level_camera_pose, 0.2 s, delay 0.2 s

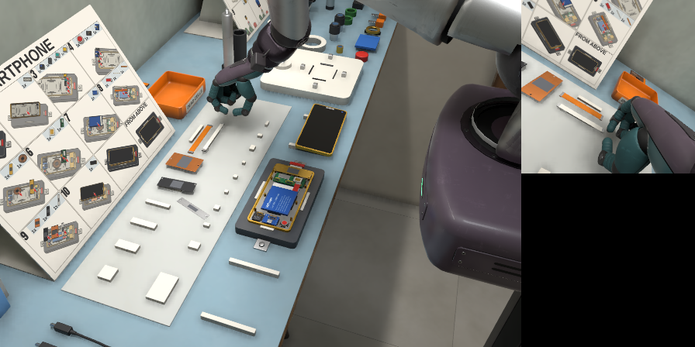R -59 643 911, -4 99 -12, -94 1 34, 2, tips 17 35 106, 18 59 108, 6 44 74, -10 40 66, -21 39 59. Camera 674, 0 66 75, 100 -1 0
R485661478496599488406501534002t500500500i500500500m500500500r500500500l500500500

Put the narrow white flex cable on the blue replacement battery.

R483662480495599488406500534002t500499500
